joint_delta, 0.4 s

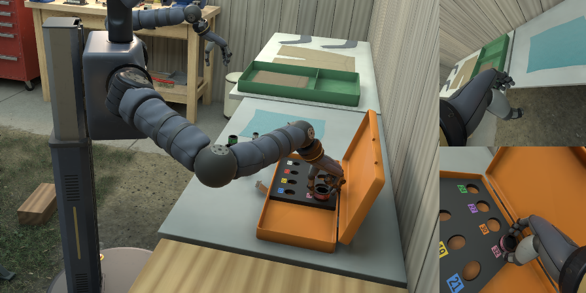R joints 68 58 -74 97 56 -58 40, 614 -300 44, 0 1 -100, 100 7 0, 48, tips 16 15 125, 24 78 126, 7 78 125, -10 43 56, -22 42 51. L joints 68 101 -55 117 86 -65 23, 436 468 205, 0 0 -100, -100 -6 0, 60, tips 15 -9 124, 21 -84 126, 4 -85 125, -12 -85 122, -28 -87 109. Torso joints 615. Base. Camera 73 -1358 726, 19 88 -44, 98 -19 5

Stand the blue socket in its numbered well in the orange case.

R527507516544504439535494t499506499i499497499m500497499r500497509l501497509 L500500500500500500500501t500500500i500500500m500501500r500500500l500500501 B500500500
